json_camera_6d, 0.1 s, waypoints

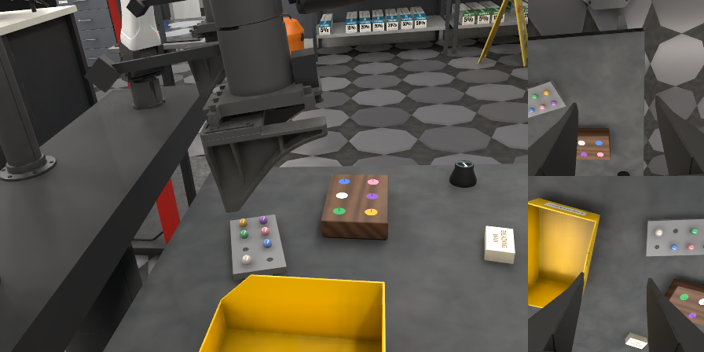R -28 8 456, 18 89 42, 6 -44 90, 61. L -82 -141 727, 16 90 41, 16 -43 89, 75. Camera 363, -10 -89 -45
{"right": {"position": [-0.028, 0.008, 0.456], "rotation": [-0.981, 0.142, 0.129, 0.055, -0.437, 0.898], "gripper": 0.061}, "left": {"position": [-0.082, -0.141, 0.727], "rotation": [-0.973, 0.078, 0.218, 0.164, -0.434, 0.886], "gripper": 0.075}}

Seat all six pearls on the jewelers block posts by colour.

{"right": {"position": [-0.028, 0.000, 0.475], "rotation": [-0.961, 0.253, 0.109, -0.012, -0.432, 0.902], "gripper": 0.053}, "left": {"position": [-0.082, -0.141, 0.727], "rotation": [-0.973, 0.078, 0.218, 0.164, -0.434, 0.886], "gripper": 0.075}}
